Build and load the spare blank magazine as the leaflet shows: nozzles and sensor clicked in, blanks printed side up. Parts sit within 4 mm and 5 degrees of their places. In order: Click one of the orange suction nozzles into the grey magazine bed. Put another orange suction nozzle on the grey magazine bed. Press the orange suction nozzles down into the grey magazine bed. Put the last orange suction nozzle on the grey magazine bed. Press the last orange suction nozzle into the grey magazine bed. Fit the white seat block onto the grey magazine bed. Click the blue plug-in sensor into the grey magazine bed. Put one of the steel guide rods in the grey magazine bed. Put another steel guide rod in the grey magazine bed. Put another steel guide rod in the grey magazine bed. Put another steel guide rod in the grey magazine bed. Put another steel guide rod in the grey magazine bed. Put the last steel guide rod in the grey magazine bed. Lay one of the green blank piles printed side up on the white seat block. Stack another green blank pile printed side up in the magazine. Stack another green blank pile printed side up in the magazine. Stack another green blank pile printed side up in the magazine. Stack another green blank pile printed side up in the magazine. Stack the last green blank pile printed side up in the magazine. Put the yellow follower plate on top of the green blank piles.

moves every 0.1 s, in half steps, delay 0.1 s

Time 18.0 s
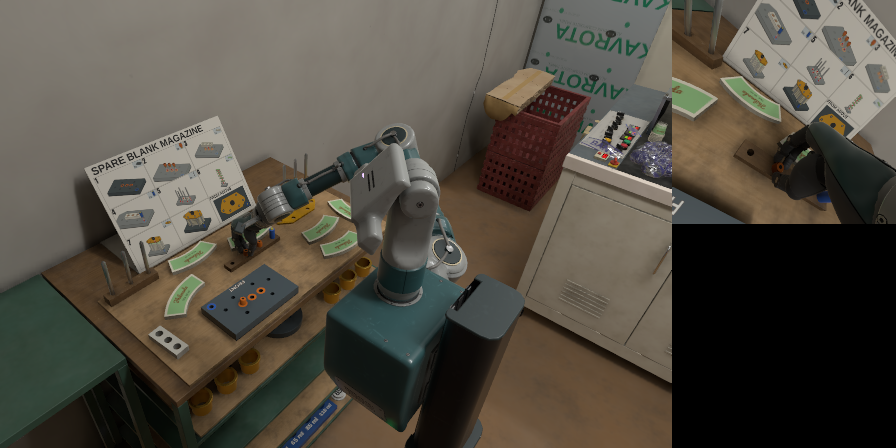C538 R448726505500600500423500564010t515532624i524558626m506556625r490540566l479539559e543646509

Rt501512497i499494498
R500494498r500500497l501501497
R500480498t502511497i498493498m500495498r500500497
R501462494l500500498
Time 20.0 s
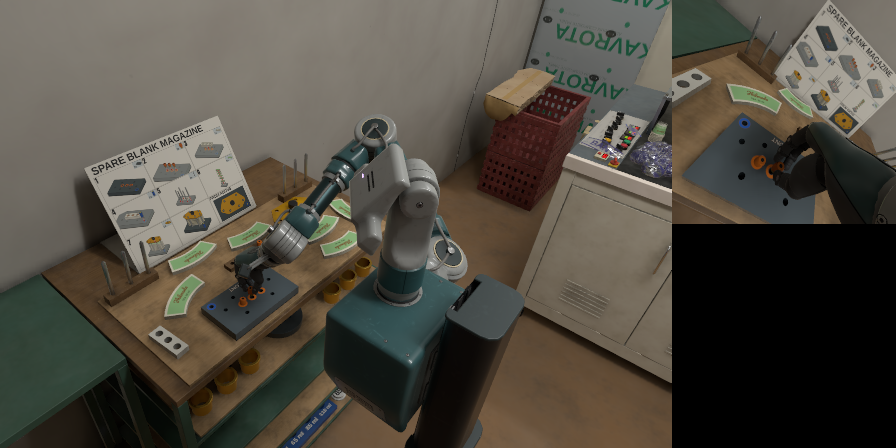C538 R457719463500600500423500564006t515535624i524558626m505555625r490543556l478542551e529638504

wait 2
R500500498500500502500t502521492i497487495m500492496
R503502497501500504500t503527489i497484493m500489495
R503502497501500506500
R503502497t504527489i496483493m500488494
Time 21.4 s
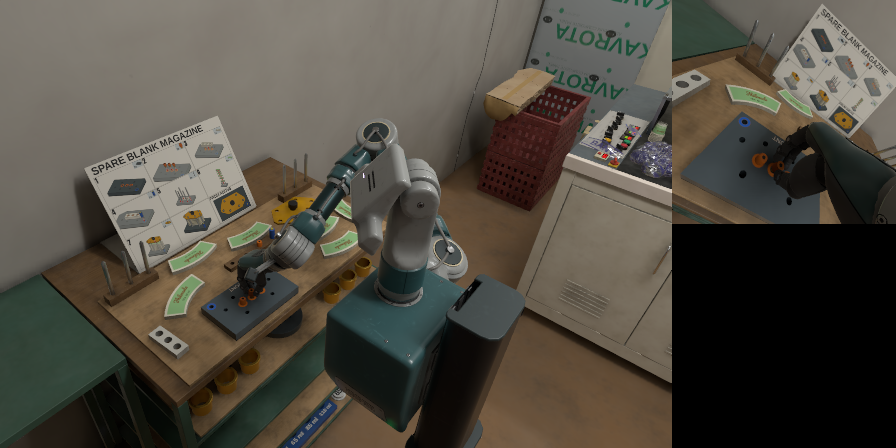C538 R458721463493600500423495564005t514536624i526557626m507556626r490543556l478542550e530641505

Rt505526489i495484493m499487493e496502499
Ri496483493
Rt505526489
hold
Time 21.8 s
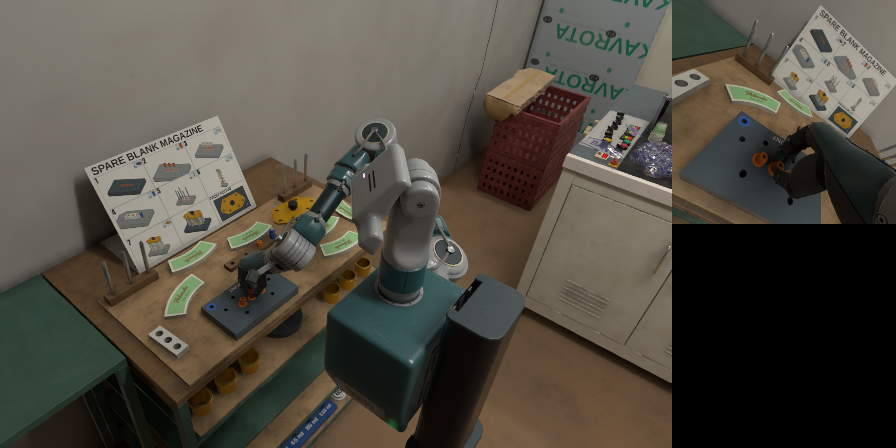C538 R458722463492600501423493564005t515536624i526557626m508555625r490543556l478542550e530641505

R501510494500498500500
R505524495505498505500
R512540494508500508500
R510538494t504526489i494485494m497487493
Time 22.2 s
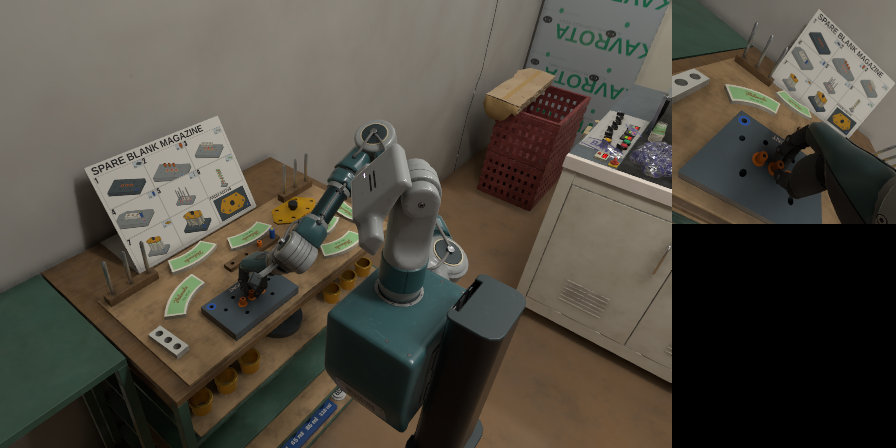C538 R458723463489599504423489563004t514537624i527557626m508556625r490543556l478542550e530642505

R505526495
R500514500494500490500
R495502503489500485500
R496500501491500488500
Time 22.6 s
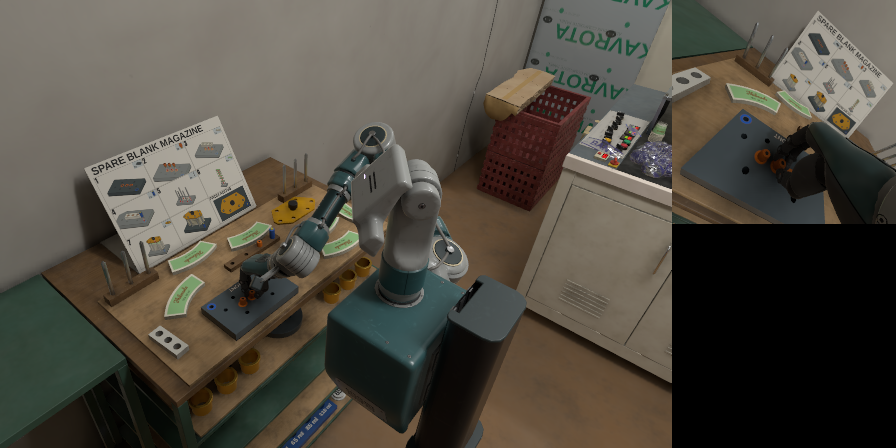C538 R458724463490599503423490563003t512539623i525559626m506554624r490543556l478542550e529644505

R498500500e502490498
hold
hold
R500498498t504519493i497487496m500492496
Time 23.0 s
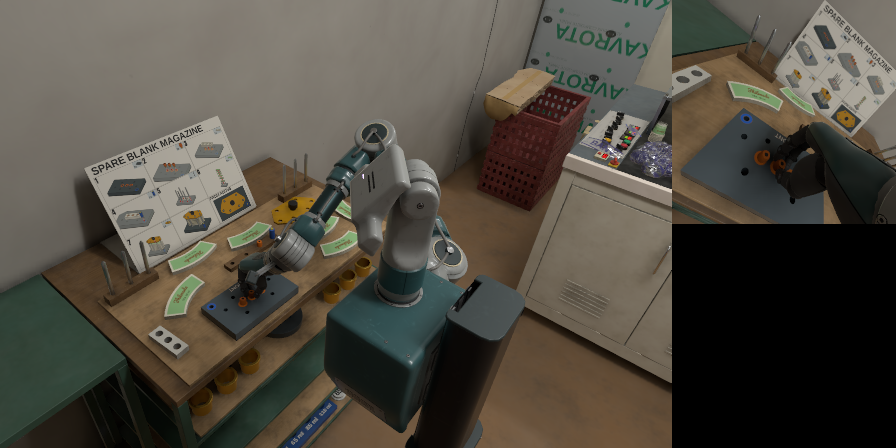C538 R458724463494600500423495564003t512538623i525559627m506554625r490543556l478542550e530642505

Rt501507498i499496499m500497499
Rt500499500i500501500m500501500
R500498498t500499500
R500496498t500498499i499502499m500502499
R499492496t500498500m500502500
R499482496501500496500t500495500i499506499m500508500r500499501l500499501
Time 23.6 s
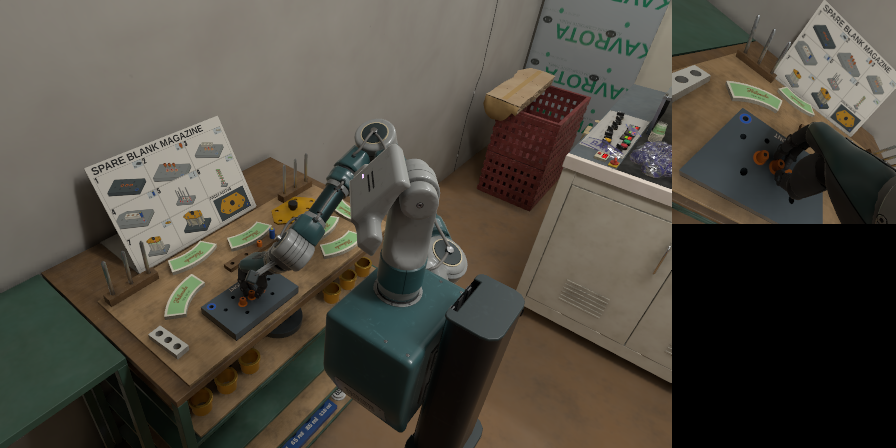C538 R458723463494600500423496564008t512535623i525562627m506556625r490543556l478542550e530641505

R498470498501500494500t502494501m500509500r500499502l501497503
R493466503500500492500i499503500m500507500r500498506l500499504
R486468507500500492500i500499500m500502501r500499504l501499503
R481482512r500499506l501500506
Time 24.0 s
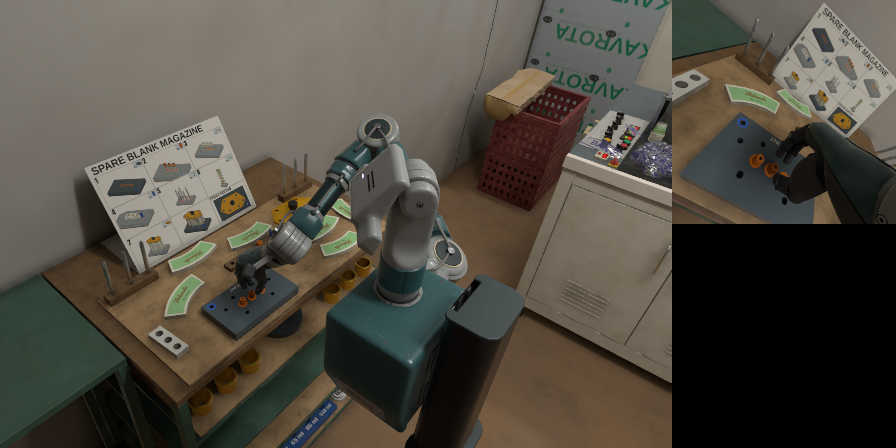C538 R458718464498600500423498564021t514530624i524567626m506565625r490542558l478539553e531638504

R478492516t501500500r500499505e498494498
hold
R495498503
Rr500500501l500500501
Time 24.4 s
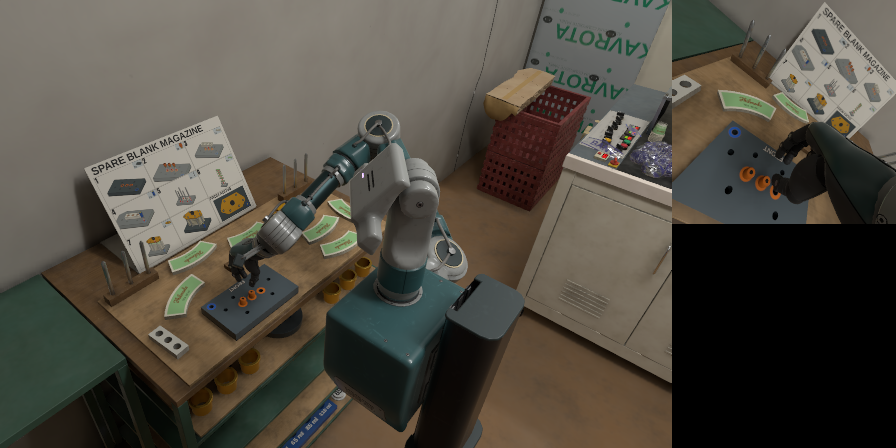C538 R454716467500600500423500564020t515529624i524565626m506565626r490540565l479539559e530635503

hold
hold
R499510496
R498518498
R498518498
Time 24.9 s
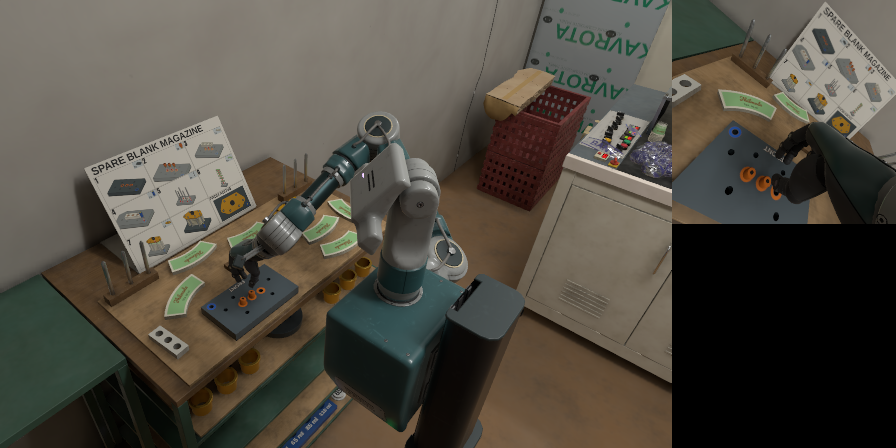C538 R454717467500600500423500564020t515529624i524565626m506565626r490540566l479539560e530636504

R500512498
R500508498
R500506498
R501502496
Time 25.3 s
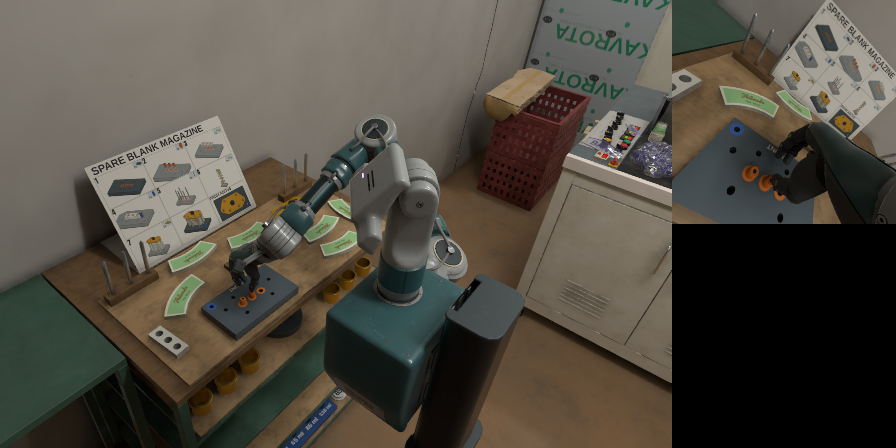C538 R454719467500600500423500564020t515529624i524565626m506565626r490540566l479539560e529638504

Rt500500501
R501502496
R503506497
R510524494
R516542493t501498501
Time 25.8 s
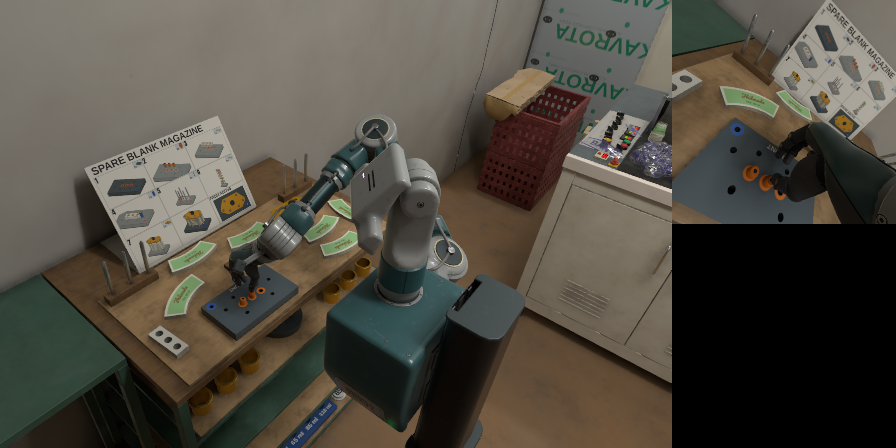C538 R454719466499600500423500564019t515530624i524565626m506565626r490540566l479539560e529638504

R513540497e493518503
R508534500t501494502
R495522503t500491502
R489508504t499489503
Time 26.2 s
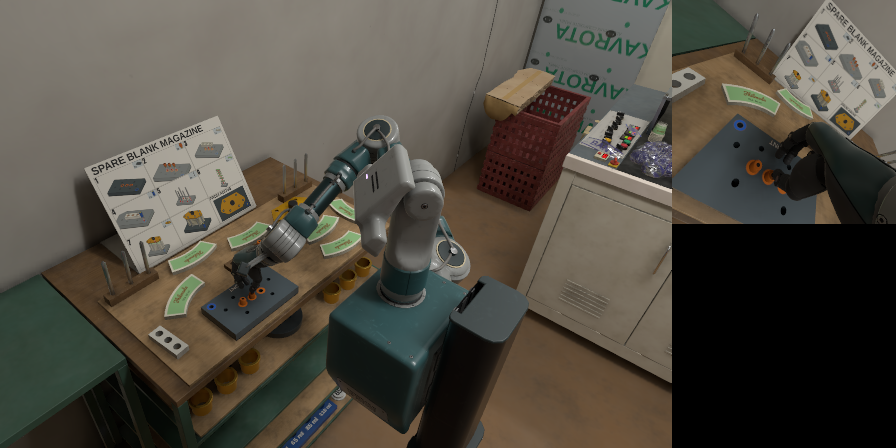C538 R455720466499600500423499564014t516535623i524565626m506564626r490540566l479539560e529639504

R491496502t499489502
R498486500
R503478497
R503474495t500502500
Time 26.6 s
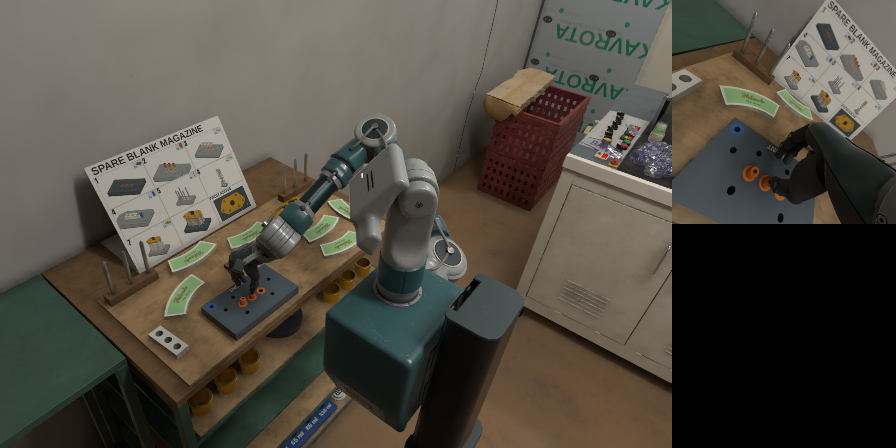C538 R454719467500600500423500564025t515524625i524565626m506564626r490540566l479539560e529638504

R501482494t500504500
Rt500505500
Rt500503500
Rt500501500
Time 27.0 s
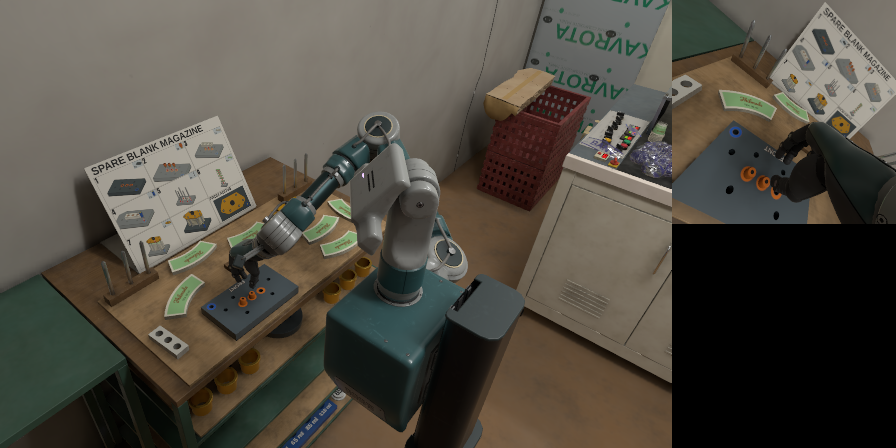C538 R454716466500600500423500564021t515528625i524565626m506564626r490540566l479539560e530636504

R500500498t500500499
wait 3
R492500488
R484502480
R479504475e466496486
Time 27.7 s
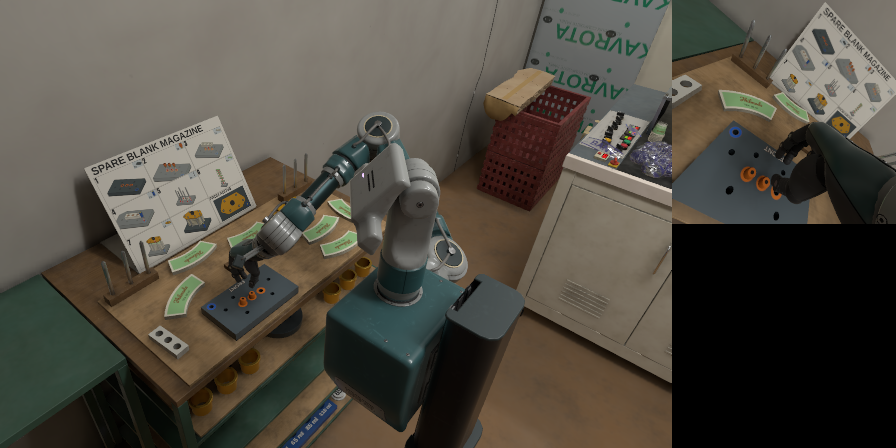C538 R454716466500600500423500564021t515528624i524565626m506564626r490540566l479539560e530636503

R479506477
R486510482
R494514490
R499514496
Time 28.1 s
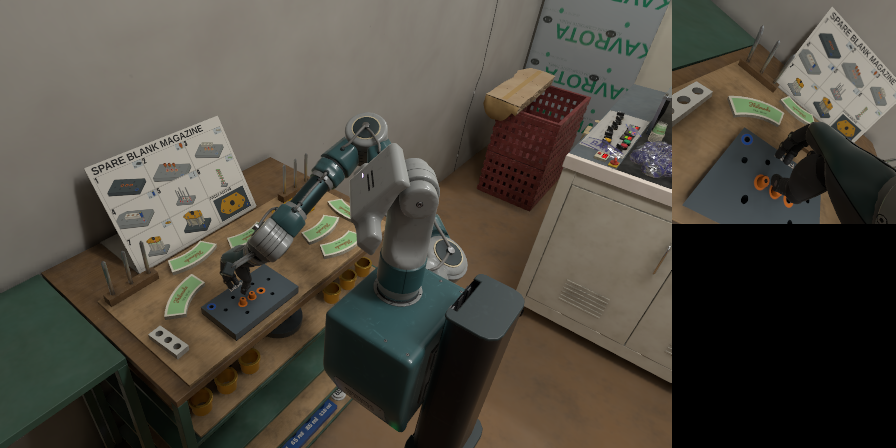C538 R449717462500600500423500564021t515528624i524565626m506564626r490540566l479539560e523636501

R501512496
R501508496
R499506496
hold
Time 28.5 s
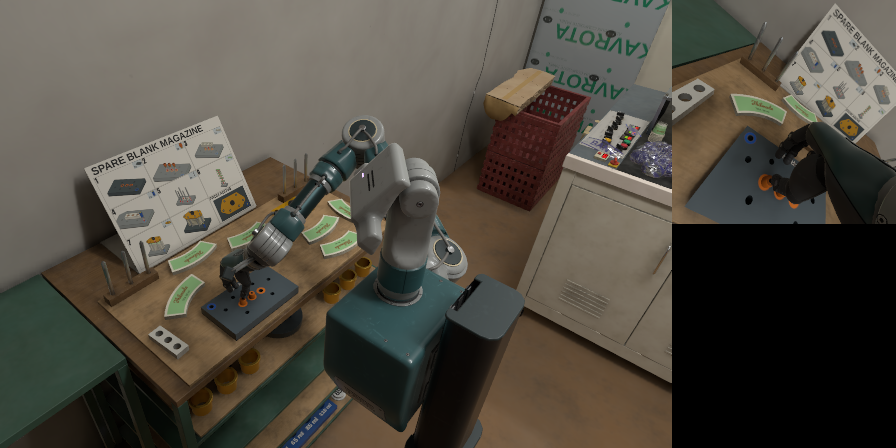C538 R449720461500600500423500564021t515529624i524565626m506564626r490540566l479539560e522638501

R499504496
hold
R501508494t501501501
R508524494t502501501
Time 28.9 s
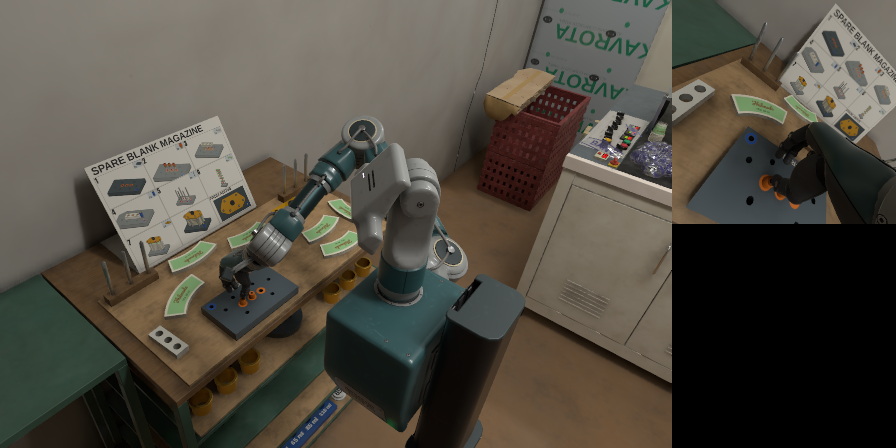C538 R449720461500600500423500564021t514528624i524565626m506564626r490540566l479539560e521638501

R513540495
R513540497500500498500
R508536502t502496502
R497522503t502493503
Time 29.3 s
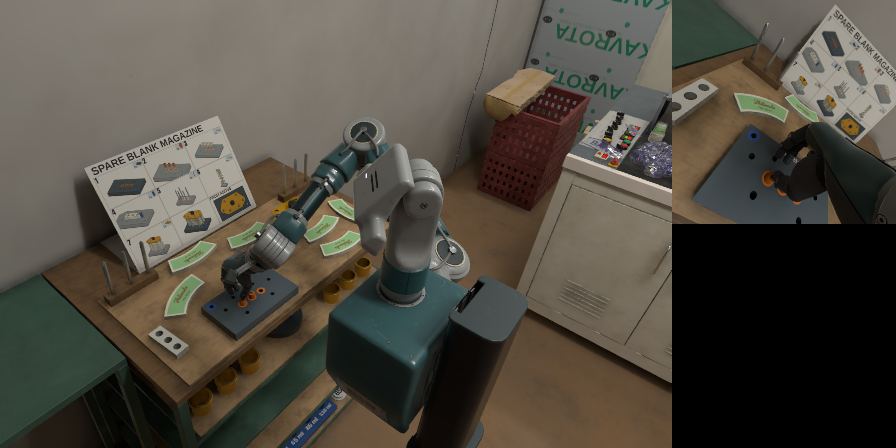C538 R451720460499600500423499563015t515535623i524565626m506564626r490540566l479539560e522639501

R490508506t501491503e495496495
R491496502t501491502
R496486499t501493501
R501478496
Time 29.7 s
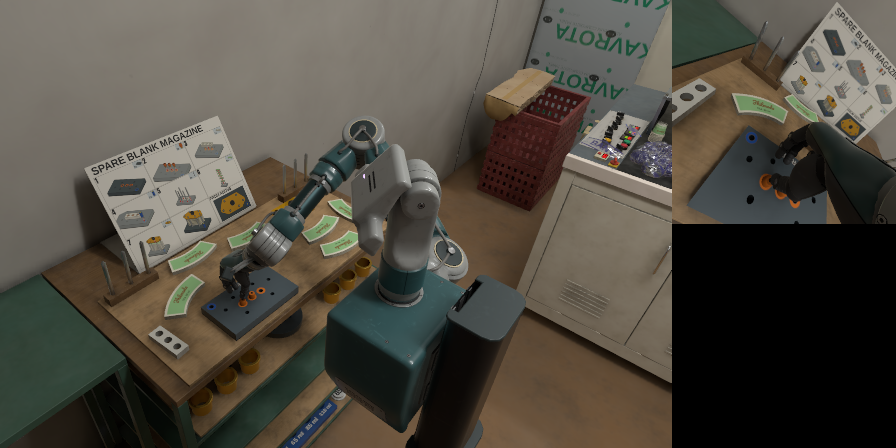C538 R449720461501600499423501564021t515529625i524565626m506564626r490540566l479539560e522638501

R503472495t499501500
Rt499503499
R500494498t499504499
hold
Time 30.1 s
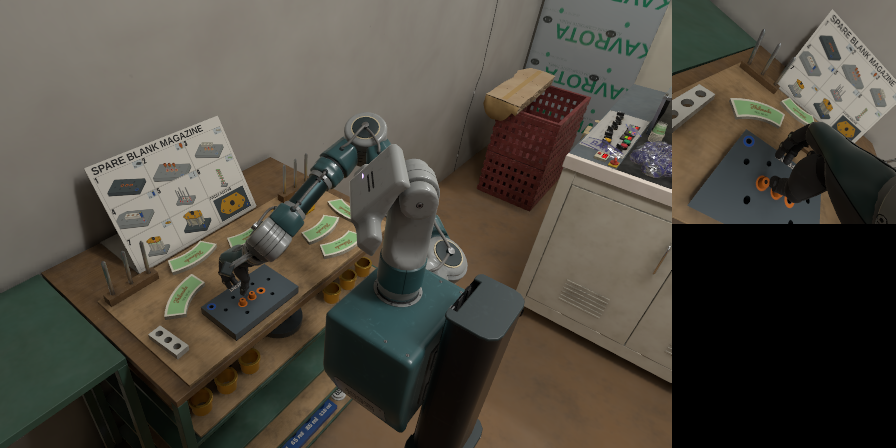C538 R449716461500600500423500564023t515526625i524565626m506564626r490540566l479539560e523635500

hold
hold
R501498496
R500494500
R503482515
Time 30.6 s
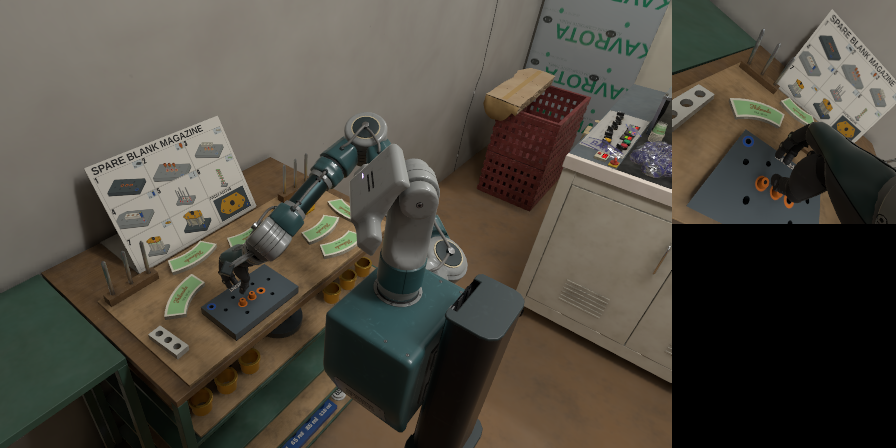C538 R449716461500600500423500564021t515529625i524565626m506564626r490540566l479539560e523635500

R506470536t500498500i500502500m500503500
R510466572e569490520
R515470604t500498500e588500526
R516480627e596514528
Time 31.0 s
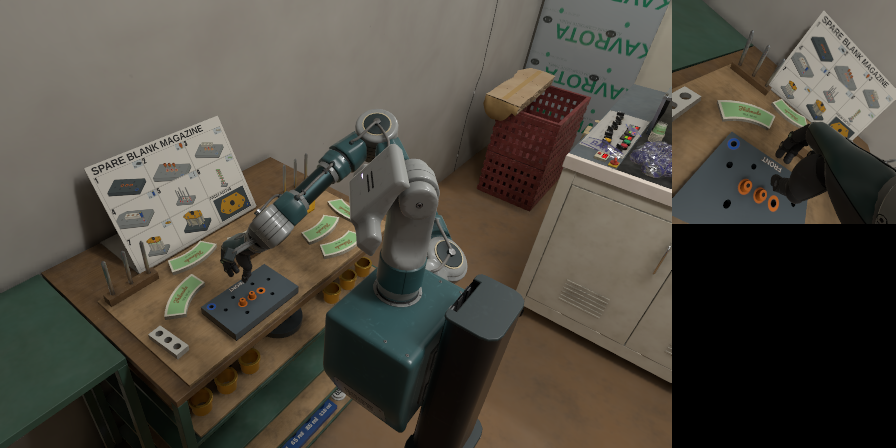C538 R450711469500600500423500564024t515527625i524566626m506567626r490540566l479539560e531634503

R517490633e587522522
R517500631e576526517
R516506620e559526513
R514516602e539524509
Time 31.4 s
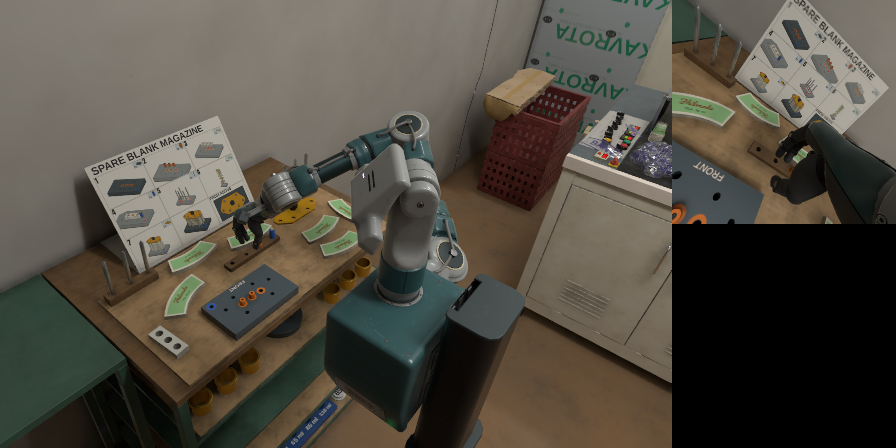C538 R453708497500600500423500564025t515527625i524567626m506567626r490540566l479539560e549637507

R511524578
R506530544
R502528517
R502518500
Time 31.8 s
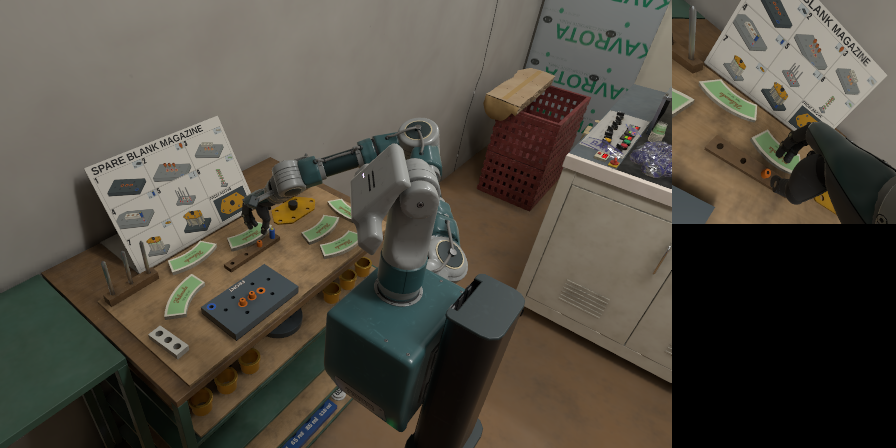C538 R455713514500600500423500564025t515527625i524567626m506567626r490540566l479539560e555642509

R500506498
hold
hold
hold
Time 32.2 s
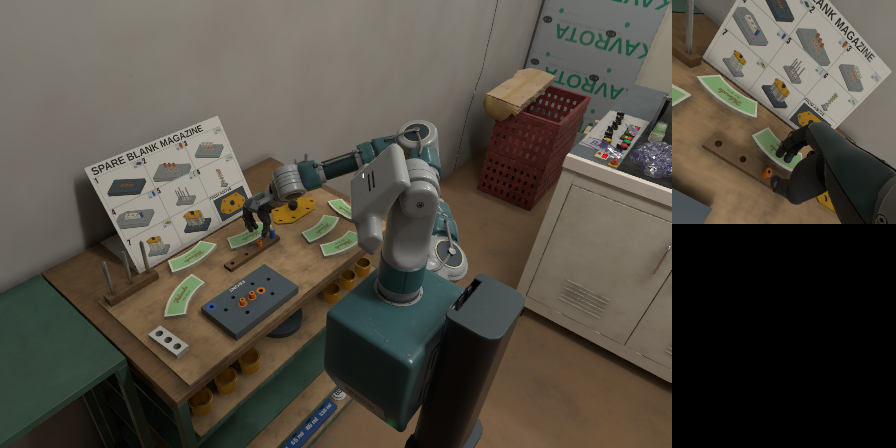C538 R455715515500600500423500564025t515527625i524567626m506567626r490540566l479539560e555643509

R501512496
R503524497
R502534498
R500534498t500504500i500496500m500496500e498534508
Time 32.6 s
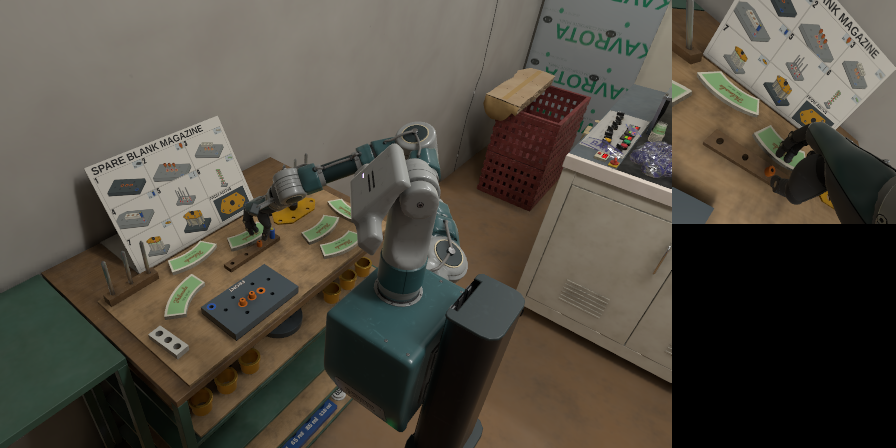C538 R456719515500600500423500564025t515527625i524567626m506567626r490540566l479539560e554644510

R500534498t500506500i500494500m500494500
R500528498t500506500i500494500m500494500
R500514498t500505500i499493500m500494500
R501504496500500500500t500505500i499493500m500494500
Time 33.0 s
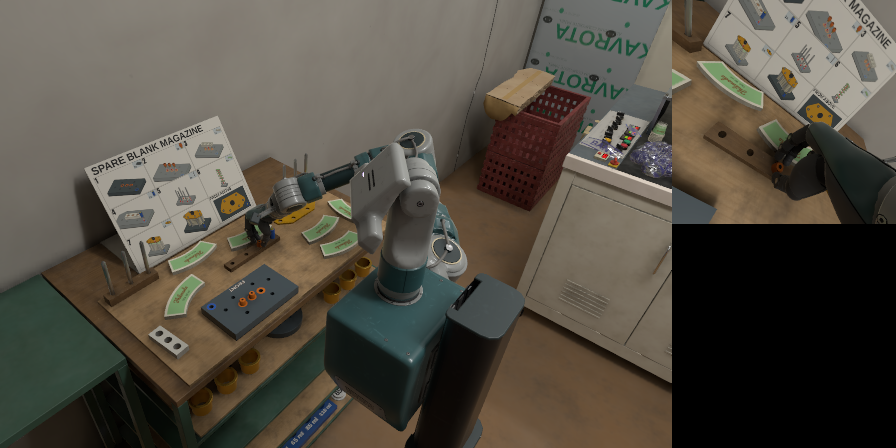C538 R456726515500600500423500564014t515532625i524561626m506561626r490540566l479539560e554650511

Rt500505500i500493500m500494500
Rt500500499i500499499m500494499
Rt501506498i499496498m500498498
Rt501512496i498494497m500496497r500500498l500500498
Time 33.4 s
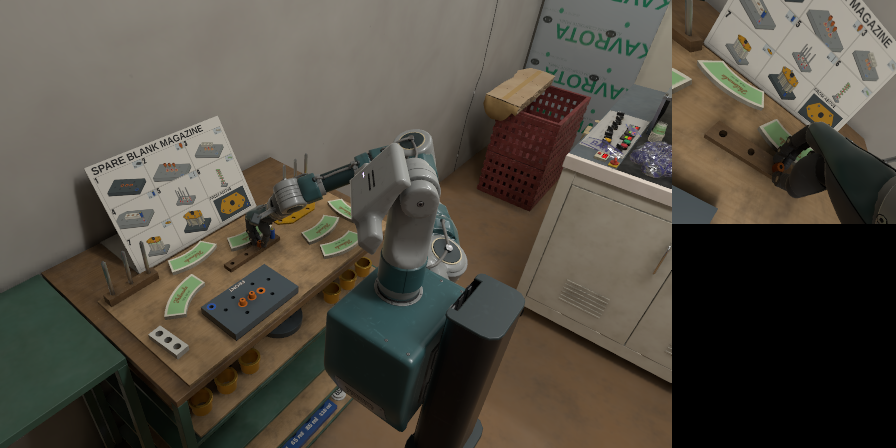C538 R456726515500600500423500564010t515532625i524558626m506556626r490540566l479539560e554650511

Rt501514496i499493498r500500497l501500497
hold
R498494498r500500497l501501497
R498478498t502511497i498493498r500500497
